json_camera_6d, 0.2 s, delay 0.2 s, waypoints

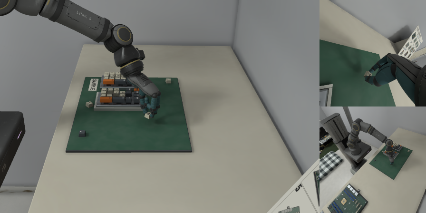R -30 16 1135, -3 87 48, 74 34 -58, 4, tips 12 27 104, 13 50 105, 6 37 58. Base. Camera 607, 3 -88 -48
{"arm": {"position": [-0.030, 0.016, 1.135], "rotation": [0.672, -0.341, 0.657, 0.740, 0.344, -0.578], "gripper": 0.004, "thumb": [0.012, 0.027, 0.104], "index": [0.013, 0.050, 0.105], "middle": [0.006, 0.037, 0.058]}, "base": [0.000, 0.000, 0.000]}

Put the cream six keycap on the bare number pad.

{"arm": {"position": [-0.079, -0.031, 1.173], "rotation": [-0.403, -0.450, 0.797, 0.914, -0.167, 0.369], "gripper": 0.000, "thumb": [0.013, 0.039, 0.101], "index": [0.015, 0.040, 0.102], "middle": [0.006, 0.038, 0.053]}, "base": [0.000, 0.000, 0.000]}
